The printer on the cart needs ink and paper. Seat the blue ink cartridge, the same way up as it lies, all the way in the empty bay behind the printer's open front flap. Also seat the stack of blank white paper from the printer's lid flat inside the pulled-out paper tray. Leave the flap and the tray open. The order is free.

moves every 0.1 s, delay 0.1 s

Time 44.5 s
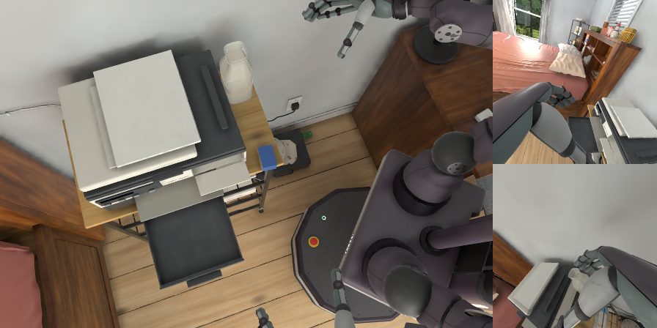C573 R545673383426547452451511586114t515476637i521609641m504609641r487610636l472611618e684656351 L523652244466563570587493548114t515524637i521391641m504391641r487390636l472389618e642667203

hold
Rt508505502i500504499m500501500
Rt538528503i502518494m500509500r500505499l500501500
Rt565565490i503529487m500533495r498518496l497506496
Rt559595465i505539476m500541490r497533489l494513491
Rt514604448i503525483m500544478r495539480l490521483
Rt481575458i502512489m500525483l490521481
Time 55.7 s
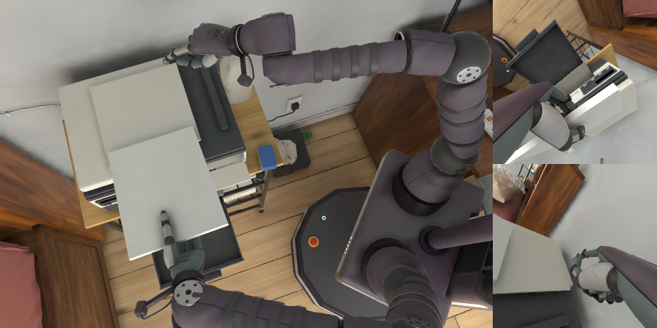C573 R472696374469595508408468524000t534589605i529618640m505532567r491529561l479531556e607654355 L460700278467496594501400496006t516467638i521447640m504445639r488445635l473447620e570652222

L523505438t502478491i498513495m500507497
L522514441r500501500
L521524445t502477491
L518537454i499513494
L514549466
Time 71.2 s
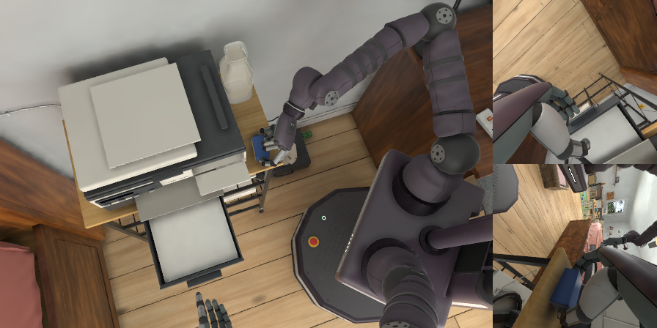C573 R513769349430571488517500401064t515502640i524581640m506581640r491534560l478534554e628709417 L474749237470537588488407535050t515491639i521426641m504426640r487425636l472422621e563655222

Rt502528497r500501498l499501498e502542509
Re501542507
Rr500502499l499501499e501546506
Re499547504
R501492499500501500500e498534502
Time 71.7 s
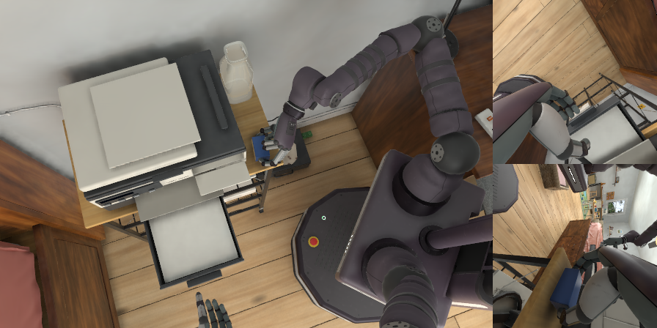C573 R513769349430571488517500401064t516502640i524581640m506581640r491537558l477535552e629727421 L474749237470537588488407535050t515491639i521426641m504426640r487425636l472422621e563654222

R501480497500503500500e498510500
R502467491500508500500e501477499
R503462483500514500500e503453497
R504462478500519500500e504434492
R504464475500522501500e501436488
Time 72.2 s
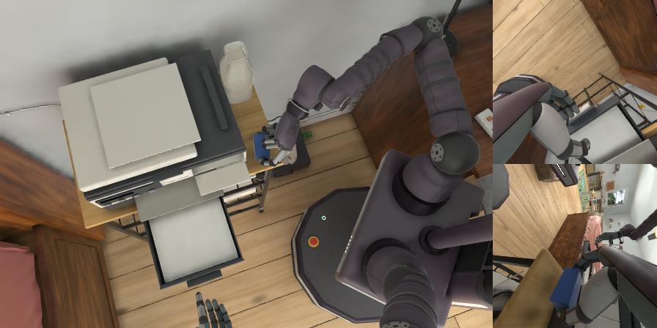C573 R514757345430571498503500400064t516502640i524581640m506581640r491537558l477536552e629718420 L474749237469537588488407535050t515491639i521426641m504426640r487425636l472422621e563655222

R503467475500523501500
R502471475500522501500
R499474476499522500500e479477489
R496477477499522501500e470490490
R493480477499523501500
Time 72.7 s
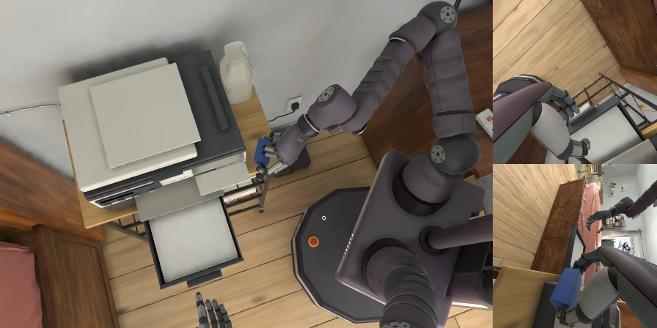C573 R514745336433571522470501405064t516502640i524581640m506581640r491537558l477536552e623702414 L474749237469537588488407535050t515491639i521426641m504426640r487425636l472422621e563655222

R491484475500523501500
R488487474500523501500
R485490474500523501500
R482493475499523501500
R479495475499523500500
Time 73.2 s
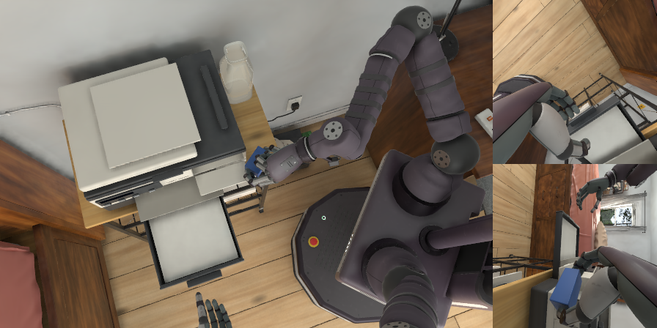C573 R509740327444571543440500420064t516502640i524581640m506581640r491537558l477536552e603697404 L474749237469537588488407535050t515491639i521426641m504426640r487425636l472422621e563655222

R476497477500523500500
R473500479500523500500
R470502485500523501500e453498456
R467504490500522501500e457504457
R466505495500521501500t500527497m500486497e462507460
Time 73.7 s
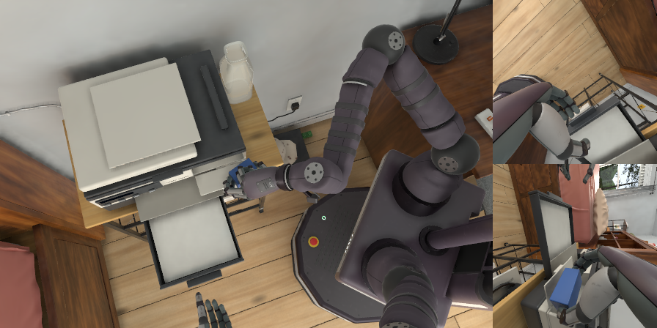C573 R497741319462571559416500446064t516502640i524581640m506581640r491537558l477536552e582693385 L474749236469537588488407535050t515491639i521426641m504426640r487425636l472422621e563655222

R466506499501520500500e468507463
R470505502500517500500e474508469
R476505504500514501500
R485502504500509501500
R493501502
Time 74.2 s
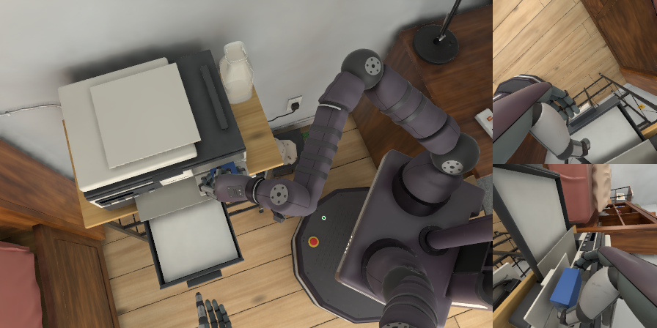C573 R485743320478571567405500468064t515502640i524581640m507581640r491537558l477536552e571696373 L474749236469537588488407535050t515491639i521426641m504426640r487425636l472422621e563655222

hold
hold
hold
R500503506
R499506511
R499508513
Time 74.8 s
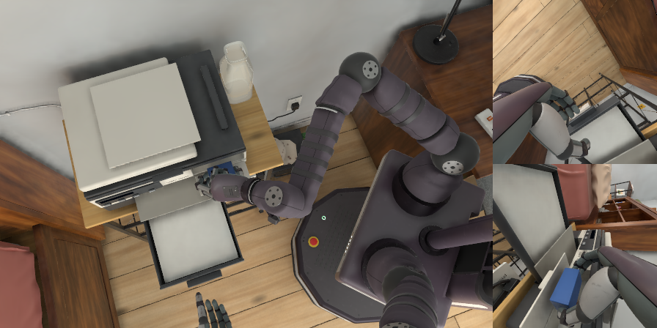C573 R484744321478571567405500469064t515502640i524581640m507581640r491537558l477536552e571697373 L474749236470537588488407535050t515491639i521426641m504426640r487425636l472422621e563655222

R499508509
R500505505
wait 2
Rt501520499i499490499m500489498
Rt500507500i500497500m500496500
Rt500499500i500501500m500501500
Rt500497500i500503500m500503500
Rt500495500i500505500m500505500
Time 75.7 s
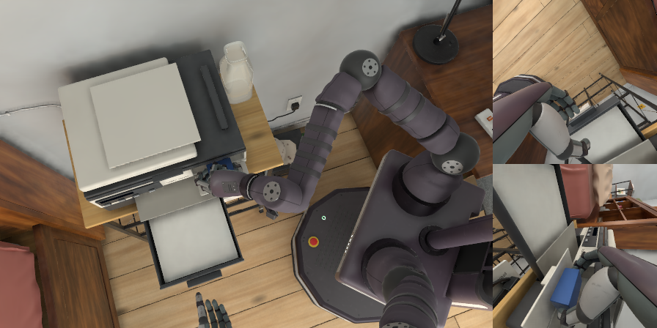C573 R484747323478571567405500469068t515500640i524583640m507583641r491537558l477536552e571697374 L474749236469537588488407535050t515491639i521426641m504426640r487425636l472422621e563655222

R501499501t500492500i500508500m500508500r500498505l501498505
Rt500495500i500505500m500505500r500498506l501496507
Rr500498506l501497507
Rr500498506l500499505
Rr500498505l500500504
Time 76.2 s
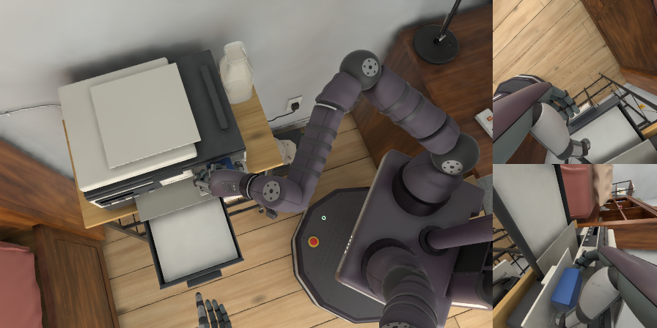C573 R484747324478571567405500469082t515493640i524590641m507590641r491534565l478532559e571697374 L474749236470537588488407535050t515491639i521426641m504426640r487425636l472422621e563655222

R502498498r500499504
R505498489
R509497479
R510497474e491501484
R510497475
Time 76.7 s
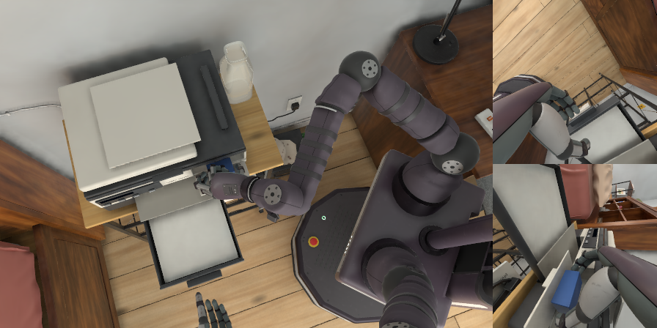C573 R485746319478571567405500469082t515493640i524590641m507590641r491533570l478532562e570697371 L474749236469537588488407535050t515491639i521426641m504426640r487425636l472422621e563655222

R507498484
hold
hold
hold
hold
hold
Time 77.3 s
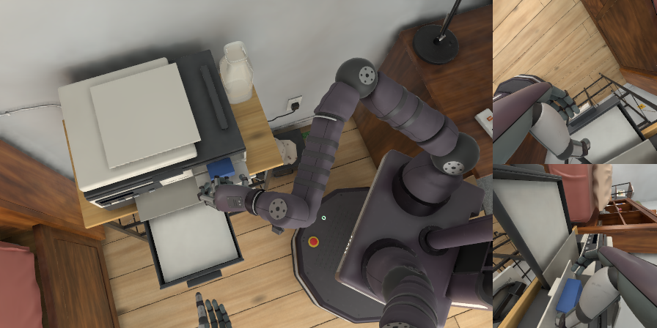C573 R487746314478571567405500469082t515493640i524590641m507590641r491533570l478532562e568697369 L474749236470537588488407535050t515491639i521426641m504426640r487425636l472422621e563655222

R502499500502499501500t500511500i500488500m500488500
R502500499504498502500
R502500499506497503500t500511500i500488500m500488500
R502500499507497503500t500509500i500488500m500488500
R502500500508497503500t500507500i500488500m500488500
R502501499509496503500t500506500i500493500m500490500
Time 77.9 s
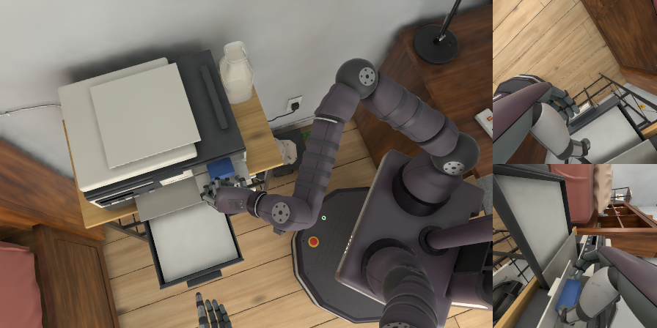C573 R487746314474565571406500466048t515509640i524571641m507571641r491533570l478532562e568696367 L474749236469537588488407535050t515491639i521426641m504426640r487425636l472422621e563655222

R502502499509495504500t500506500i500495500
R502502499509495504500t500507500
R502502499509496504500t500507500
R502501499509496504500t501503499i499496499m500496499l500500499
R502501499509496504500t500502500i500499500m500499500l500500501
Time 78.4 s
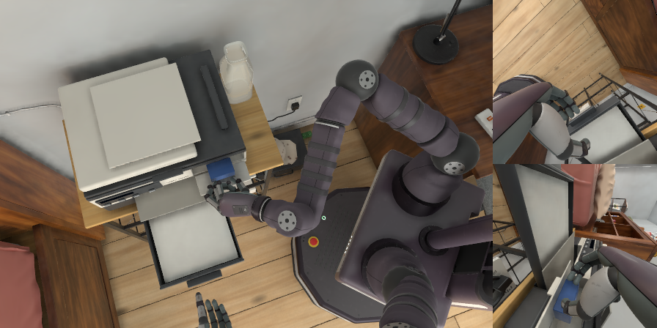C573 R487746314466553577408499460030t515519640i524564641m507564641r491533570l478532562e568695365 L474749236470537588488407535050t515491639i521426641m504426640r487425636l472422621e563655222

R502501500508496503500t500501500l500500501
R502501501507497503500
R502500500505498502500i500501500
R502500500504498502500
R501500501504498502500
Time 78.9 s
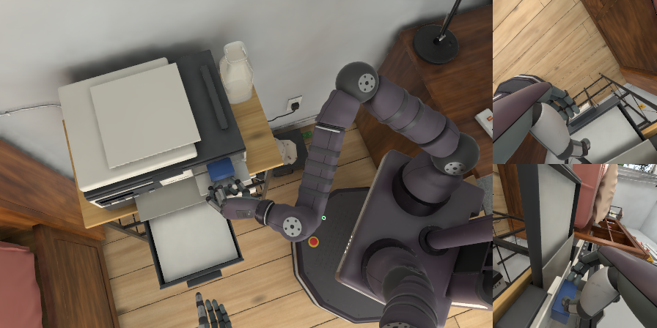C573 R487746314460543581411500455028t515520640i524563641m507563641r491533570l478532563e568695364 L474749236470537588488407535050t515491639i521426641m504426640r487425636l472422621e563655222

R499501507e500503505
R497501514e502504510
R495501520
R494500522
R494499522
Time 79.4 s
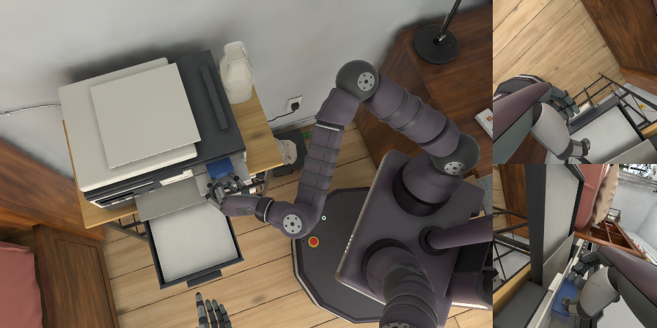C573 R485747318458540581411500454028t515520640i524564641m507563641r491533570l478532563e569695368 L474749236470537588488407535050t515491639i521426641m504426640r487425636l472422621e563655222

R494499521
R495499520
R496499518
R497499515
R498499512
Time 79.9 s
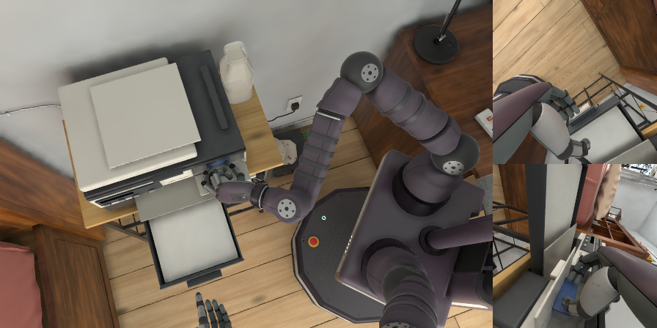C573 R482747326458541581411500454028t515520640i524564641m507563641r491533570l478532563e572695373 L474749236470537588488407535050t515491639i521426641m504426640r487425636l472422621e563655222

R499499509
hold
hold
R502500500t497497501
R504500493t496496501
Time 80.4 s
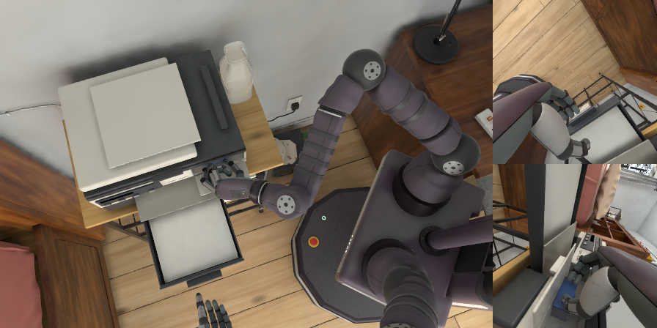C573 R482746327458541581411500454026t517523639i524564641m507563641r491533570l478532563e572694373 L474749236469537588488407535050t515491639i521426641m504426640r487425636l472422621e563655222

R506499487
R507498484
Rt501500500
Rt501501500 L502499500
hold
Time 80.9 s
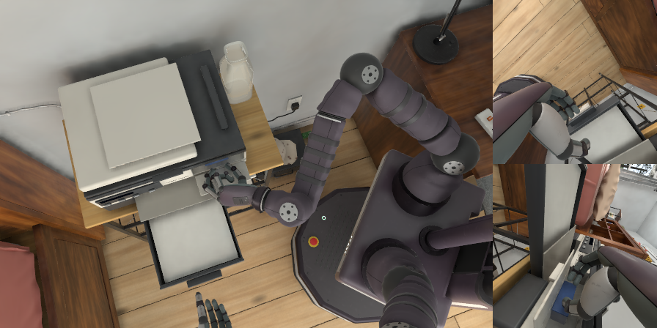C573 R484746323458540581411500454029t514519640i524564641m507563641r491533570l478532563e571694370 L474749237470537588488407535050t515491639i521426641m504426640r487425636l472422621e563655222

hold
hold
R507495488t501495500i500505500m500506500e496502494 L501499500
R512490476t501490500i500511500m500512500e493500486
R518480465e493494478
R521470463e497487477
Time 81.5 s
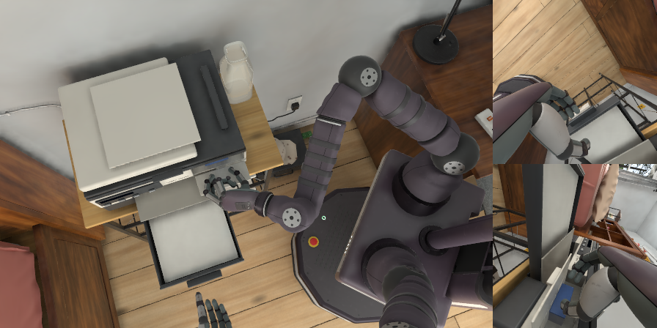C573 R487744316458540581411500454047t515511640i524573641m507573641r491533570l478532563e569694366 L474749237470537588488407535050t515491639i521426641m504426640r487425636l472422621e563655222

R520461470e502482481
R517457478e506480486
R512461487e507483491
R509469491
R506482495
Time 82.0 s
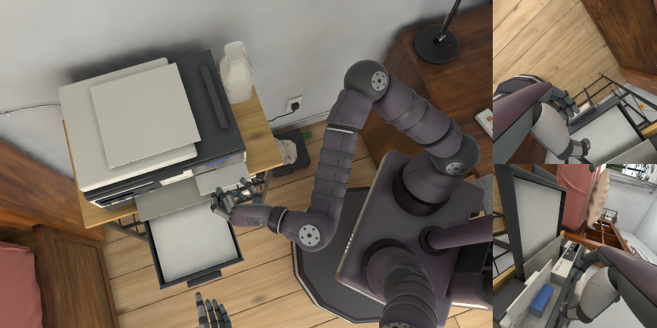C573 R493728306458540581411500454050t515510640i524574641m507575641r491533570l478532563e571686361 L474749237470537588488407535050t515491639i521426641m504426640r487425636l472422621e563655222

hold
R502497499
hold
hold
hold
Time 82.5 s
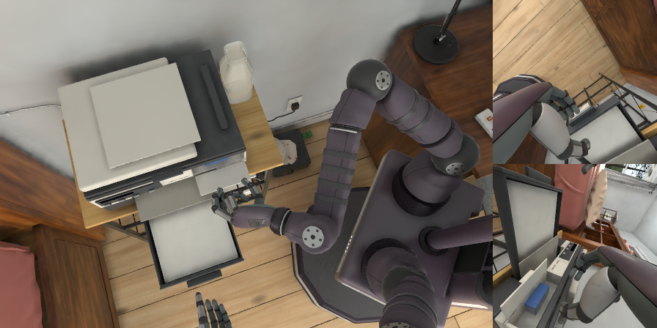C573 R494726306458540581411500454050t515510640i524574641m507575641r491533570l478532563e572685360 L474749237469537588488407535050t515491639i521426641m504426640r487425636l472422621e563655222

hold
hold
hold
hold
hold
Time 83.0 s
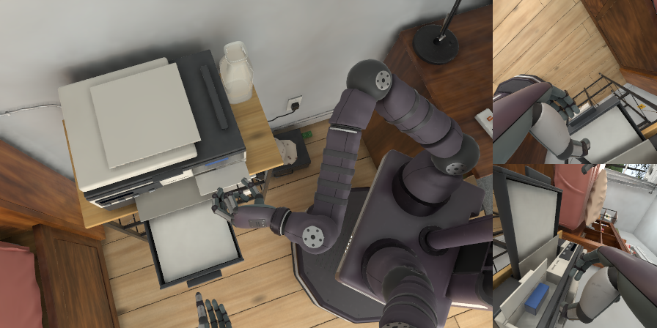C573 R494726306458540581411500454050t515510640i524574641m507575641r491533570l478532563e572685360 L474749237469537588488407535050t515491639i521426641m504426640r487425636l472422621e563655222

done
